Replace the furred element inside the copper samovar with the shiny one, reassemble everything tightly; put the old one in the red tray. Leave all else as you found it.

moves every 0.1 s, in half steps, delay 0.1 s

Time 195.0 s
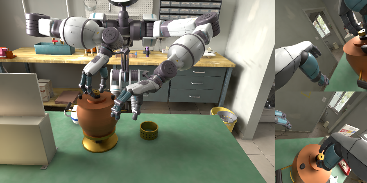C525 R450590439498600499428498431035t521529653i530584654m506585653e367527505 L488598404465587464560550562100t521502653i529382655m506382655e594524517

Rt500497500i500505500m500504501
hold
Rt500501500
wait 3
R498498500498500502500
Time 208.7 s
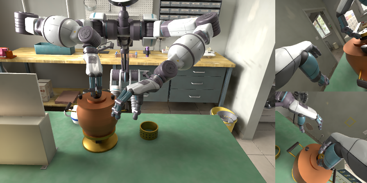C525 R452591439500600500515500401021t521535653i530576654m506577654e344527519 L488597404465587464560550562100t521502653i529382655m506382655e594524517

L498500498
L496500499
hold
hold
hold
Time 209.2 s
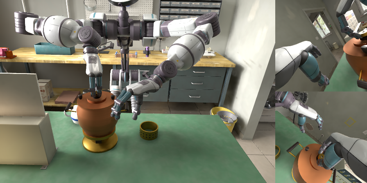C525 R452591440500600500515500401021t521535653i530576654m506577654e345527519 L488597404465587464560550562100t521502653i529382655m506382655e594524517

R496500499500516500500
R496500499500534500500
R496500499502556500500
R495500497502568502500
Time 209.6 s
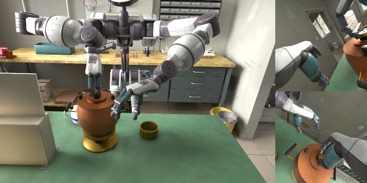C525 R452591439501600500500500400021t520535653i530576654m506578654e346527518 L488597404465587464560550562100t521502653i529382655m506382655e594524517

R496500499500550502500
Rt504514497i499494498
hold
hold
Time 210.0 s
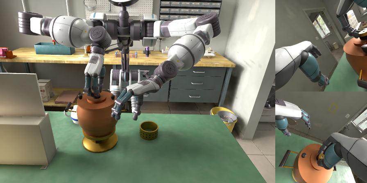C525 R452591439501600500472500404021t520535653i530575654m506578654e353526513 L488598403465587464560550562100t521502653i529382655m506382655e594524517

Rt502507498i500497499m500496498 Lt500503501i500497500m500497500
Rt499500500i500499500m500499500 Lt500506500i500494500m500493499
Rt499499500i500499500m500501500 Lt500507500i500493500m500492500
Rt499499500i500501500 Lm500495500
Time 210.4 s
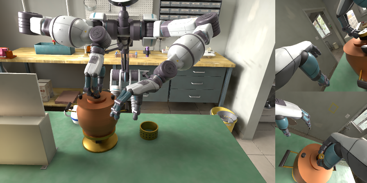C525 R452591439501600500472500404023t520534653i531576654m505578655e353526513 L488598404465587464560550562110t521507653i530376655m506377655e594524517

Rm500501500 Lm500498500
Rt499499500i500501500m500501500
Rt499495500i500505500m500505500
Rt500491500i499512500m500509500
Rt501490500i499516500m500512500
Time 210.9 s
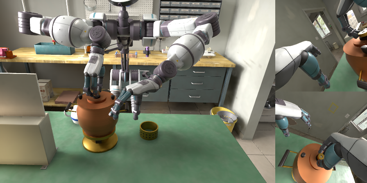C525 R451591439500600500472500404028t520531653i531579654m505581655e353526513 L487598404465587464560550562116t521510653i530374655m506374655e594524517

Rt502490500i499514500m500512500
Rt501490500i500511500m500511500
Rt501490500i500509500m500511500
Rt500489500i500510500m500511500
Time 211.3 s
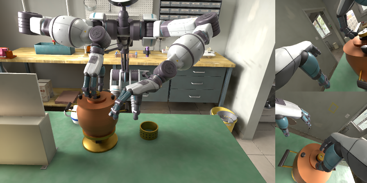C525 R451591439500600500472500404057t521519653i530596654m505595655e353526513 L487598404465587464560550562116t521510653i530374655m506374655e594524517

Rt500489500i500510500m500511500
Rt500489500i500511500m500511500
Rt500489500i500511500m500511500
Rt500489500i500511500m500511500
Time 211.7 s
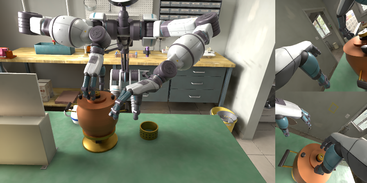C525 R451591439500600500473500404083t521506653i530609655m505610655e353526513 L487598404465587464560550562116t521510653i530374655m506374655e594524517

Rt500489500i500511500m500511500
Rt500489499i500509500m501511500
Rt501490497i500509499m501510499
Rt500489496i500509497m500510498
